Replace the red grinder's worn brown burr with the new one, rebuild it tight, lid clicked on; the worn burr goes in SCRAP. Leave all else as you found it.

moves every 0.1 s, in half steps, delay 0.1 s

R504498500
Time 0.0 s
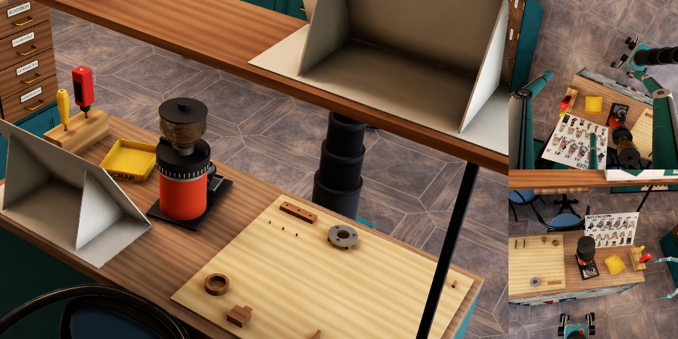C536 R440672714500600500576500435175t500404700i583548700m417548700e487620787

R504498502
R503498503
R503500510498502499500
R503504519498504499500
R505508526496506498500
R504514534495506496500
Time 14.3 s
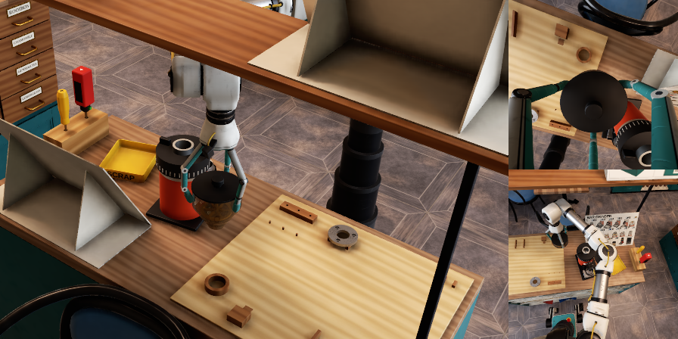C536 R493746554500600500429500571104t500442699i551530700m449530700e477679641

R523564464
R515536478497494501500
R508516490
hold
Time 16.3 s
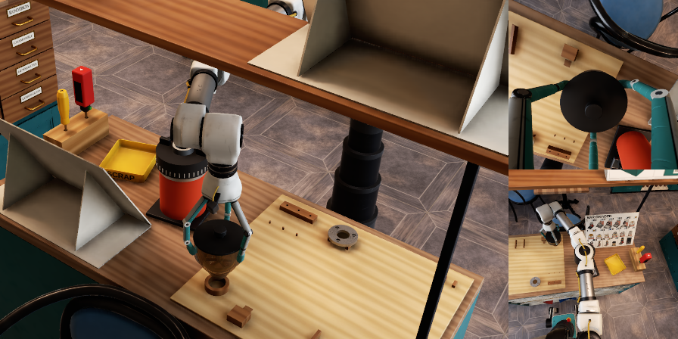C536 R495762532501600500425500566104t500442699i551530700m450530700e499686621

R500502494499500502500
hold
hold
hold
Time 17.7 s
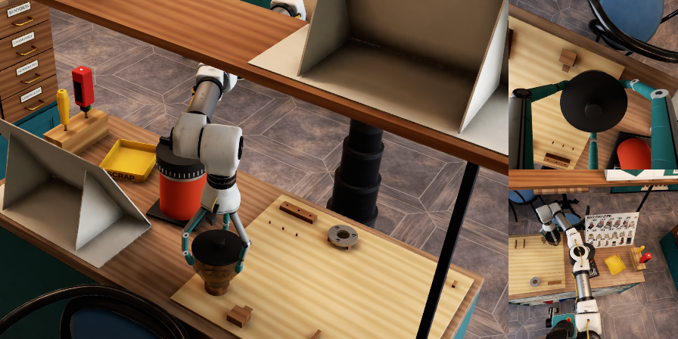C536 R494766530500600500425500566104t500442699i551530700m450530700e501688620

R504510502
R506510502
hold
hold
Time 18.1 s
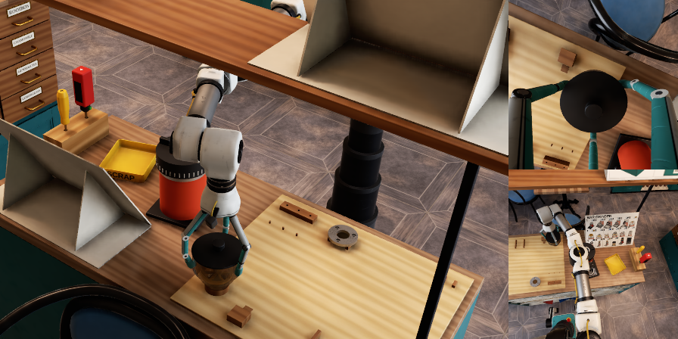C536 R494768530500600500425500566104t500442699i551530700m450530700e501689619

hold
R504496502
hold
hold
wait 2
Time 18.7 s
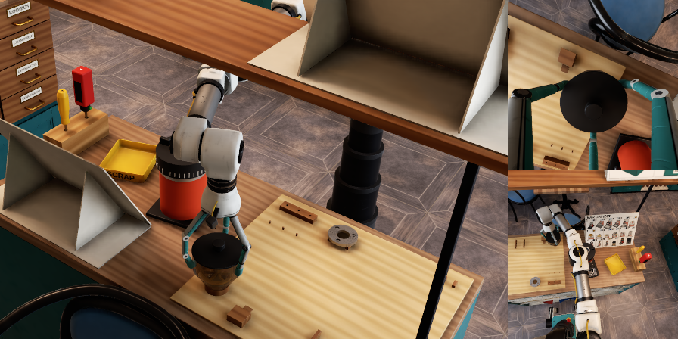C536 R494768530500600500425500566104t500442699i551530700m450530700e501689619

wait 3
R504498502t500517499i478485498m521486498
R504500502t500505500i493496500m506496500
R504504502t500499500i501500500m499500500
Rt500499500i501501500m499501500
Rt500498500i501500500m499501500
Rt500498500i502501500m498501500
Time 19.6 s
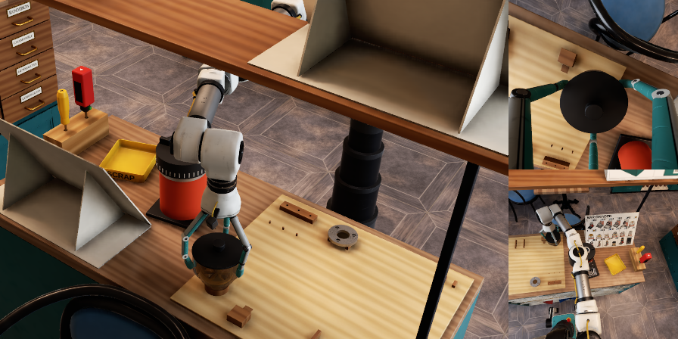C536 R494769530500600500425500566110t500440699i554531699m447531700e501689619

Rt500493500i505503500m495503500
Rt500489500i510505500m491505500
Rt500486500i513507500m487507500
Rt500485501i514508500m486508500
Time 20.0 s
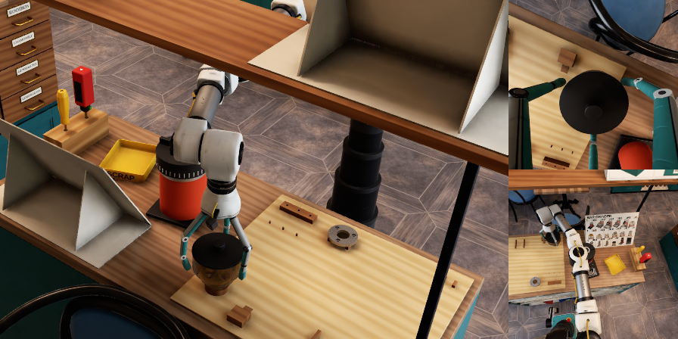C536 R494769530500600500425500566128t500430699i562535700m440535700e501689619

Ri509505500m490505500
Rt500495500i503502500
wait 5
R503496503
R503490503
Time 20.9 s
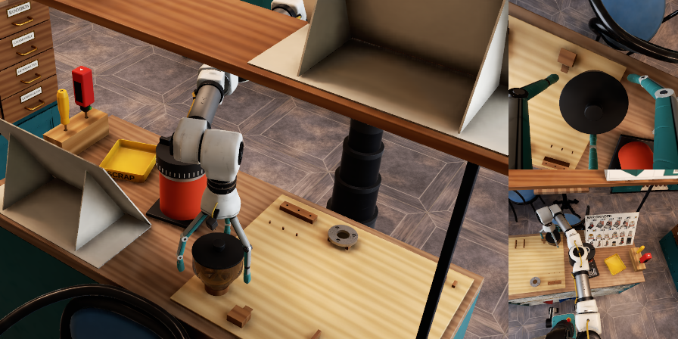C536 R494769530500600500425500566154t500417699i572542700m428542700e501689619

R503472503
R504448502
R504422502
R503404503500502500500
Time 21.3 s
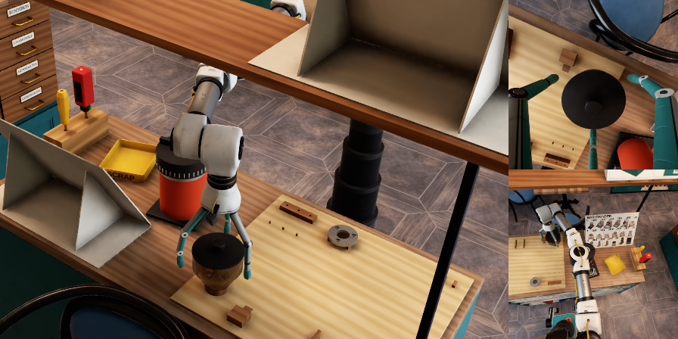C536 R494763530500600500425500566154t500417699i572542700m428542700e500686620

R500398511500512500500
R497402523500528500500
R489418543500556500500
R483434564500584500500
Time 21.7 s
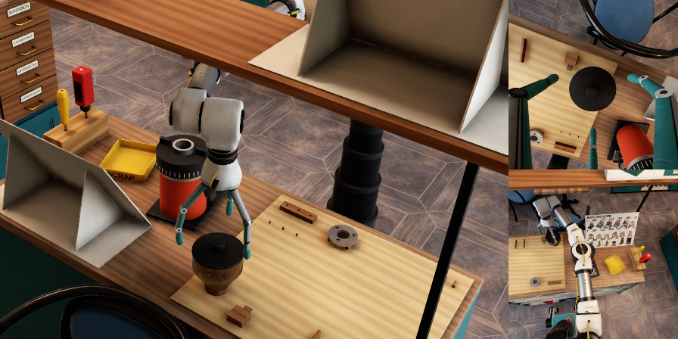C536 R494748532500600499433500575154t500417699i572542700m428542700e496679623

R473446584500610500500
R470448596501626498500
R468450601501636498500
R470452602501640498500
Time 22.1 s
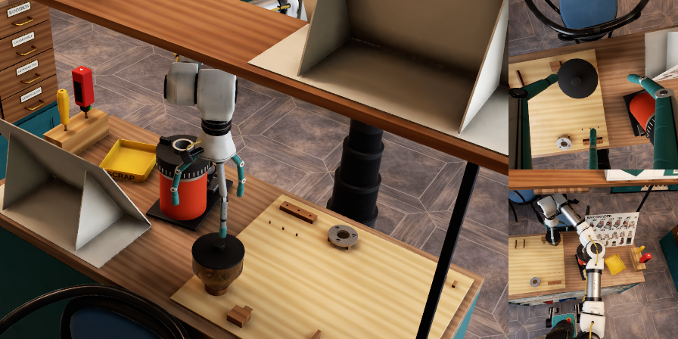C536 R489741544499600499480501598154t500417699i572542700m428542700e485677632

R470456602503640499500
R470462602503640499500
R468472601503640499500
R468482601501640498500
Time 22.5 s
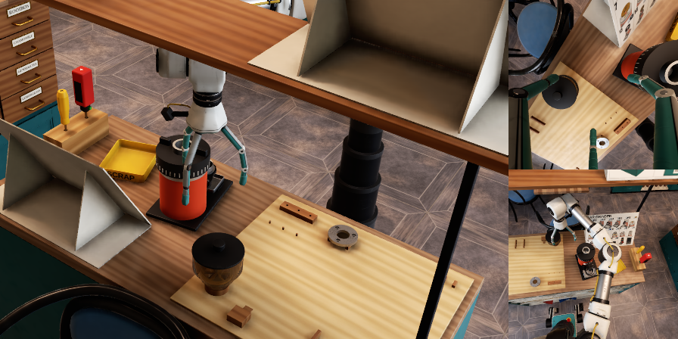C536 R483734561499600499560501580154t500417699i572542700m428542700e471675649

R467490603501642498500
R469494604501640498500
R470496602503640499500
R470498602503640499500
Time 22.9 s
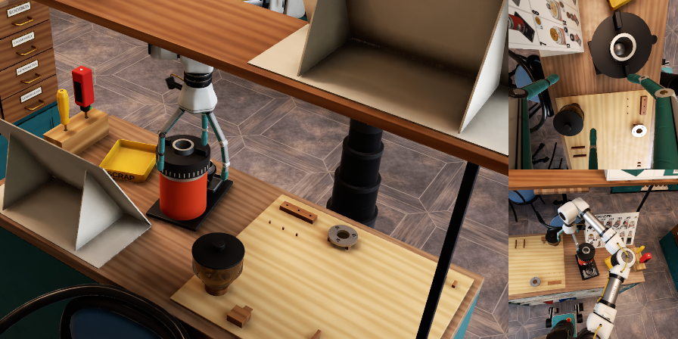C536 R478733577500600499599500517154t500417699i572542700m428542700e464676665

R468498601503640499500
R468498599501638498500
R472498590500626500500
R477498577500608500500
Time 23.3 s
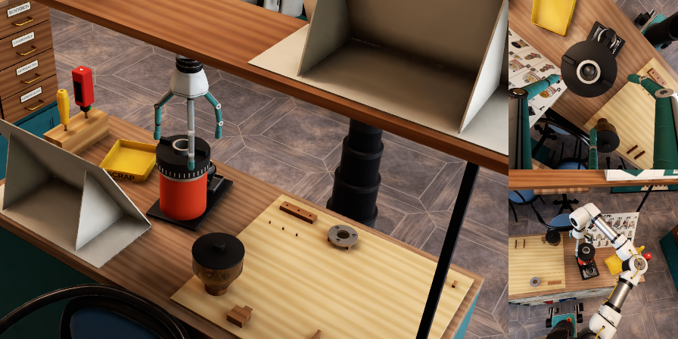C536 R472733593500600499584500446154t500417699i572542700m428542700e459677679

R483500558502580501500
R489500539503556499500
R495500522
hold
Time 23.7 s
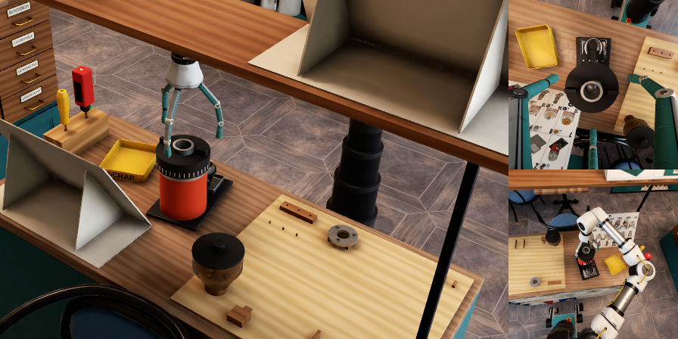C536 R470734600500600500559500419154t500417699i572542700m428542700e458678687

R503498503500506500500
R504498502
hold
hold
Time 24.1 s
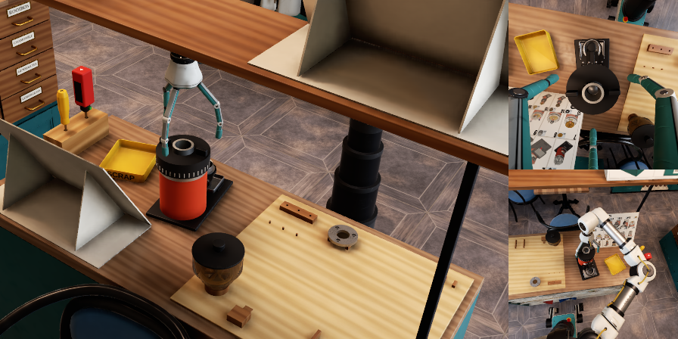C536 R470734601500600500557500418154t500417699i572542700m428542700e458678687

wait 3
R504506502500516500500t500502500i498499500m502499500
R504518502500530500500t500509502i489494502m511494502
R504532502500542500500t500503500i498499500m502499500
R502544501500542500500t500498499i502501499m498501499
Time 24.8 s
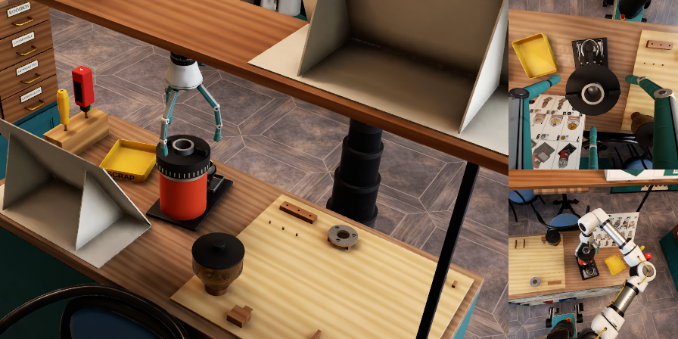C536 R470736601500600500547500412140t500423700i565538701m434538701e458679687

R502552501500532500500t500496499
R502554501
R504552502
R504544502e500512506
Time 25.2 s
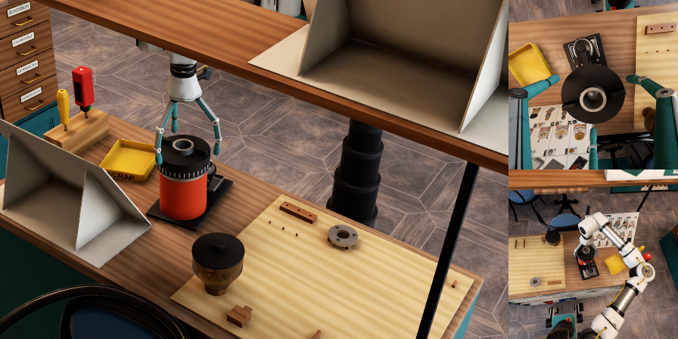C536 R470744601500600500534500406149t500419699i570540699m430540699e458682688

R504530502
R502516501
hold
hold
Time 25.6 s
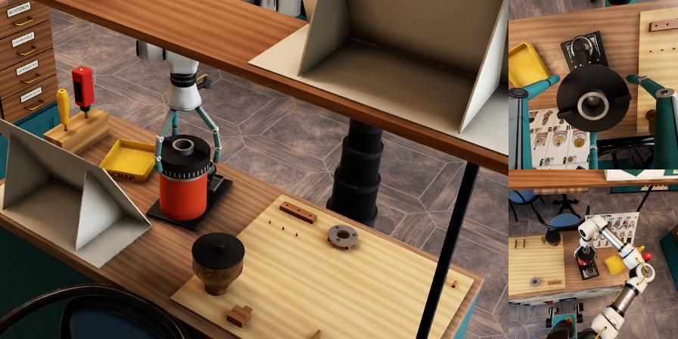C536 R470749601500600500534500406149t500419699i570540699m430540699e458683689

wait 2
Rt500506500i495497500m505497500
Rt500511500i490494500m510494500
Rt500512500i489494500m511494500
Rt500506500i497498500m503498500
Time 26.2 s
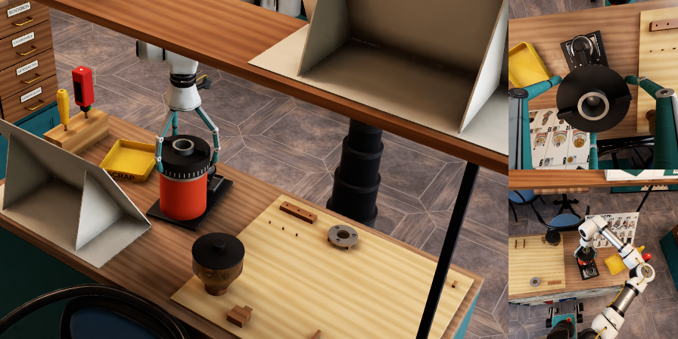C536 R470749601500600500534500406132t500428699i563536699m437536699e458683689

Rt500512501i483490501m517491501
Rt500531500i459476498m541477498
Rt500550495i438464489m562464489
Rt500550495i437463488m563464488
hold
Rm563463488
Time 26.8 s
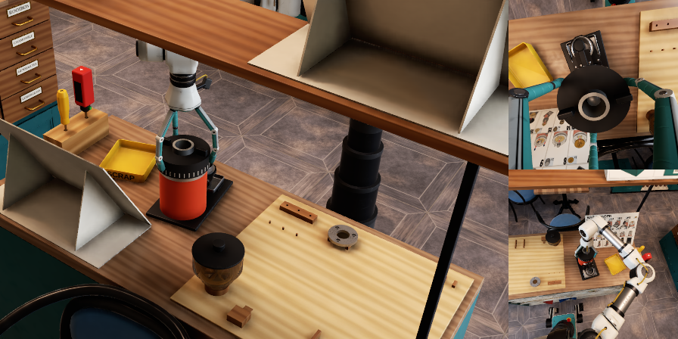C536 R469749601500600500534500406126t500432699i560536699m440535699e458683689

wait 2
R505496498500476500500t500545496i442465490m559466490
R505496498500450500500t500543497i444466491m556467491
R505496498500412500500t500542497i446467492m555468492
R505496498499380502500t500541498i447467493m554470493
